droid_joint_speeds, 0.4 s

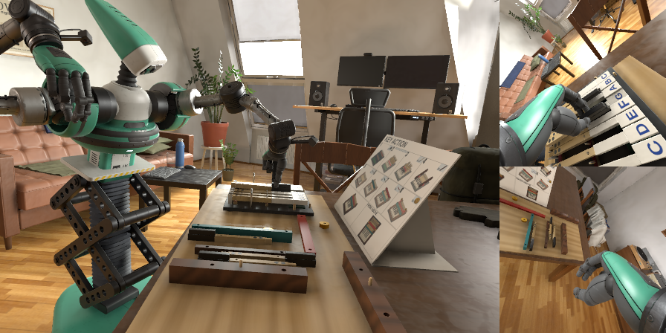R joints 142 97 -89 123 -90 91 -153, 421 -383 303, 1 0 -100, 100 -1 1, 21, tips 15 29 125, 24 65 126, 7 65 126, -10 40 66, -21 39 60. L joints 117 12 -127 55 107 -109 153, 589 211 81, -7 2 -100, 53 -85 -5, 6, tips 15 -37 124, 24 -58 125, 7 -58 125, -10 -42 56, -22 -41 51. Torso joints 159. Base. Camera 1084 -758 352, -52 83 -20, 84 54 5

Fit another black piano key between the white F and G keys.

[0.00, 0.00, 0.00, 0.00, 0.00, 0.00, 0.00, 0.78, 0.000, 0.000, 0.000, 0.000, 0.000, 0.000, 0.000, 0.000, 0.000, 0.000, 0.000, 0.000, 0.000, 0.000, 0.000, 0.00, 0.00, 0.00, 0.02, -0.02, 0.01, -0.02, 1.00, 0.000, 0.000, 0.000, 0.000, 0.000, 0.000, 0.000, 0.000, 0.000, 0.000, 0.000, 0.000, 0.000, 0.000, 0.000, 0.000, 0.000, 0.000, 0.000]
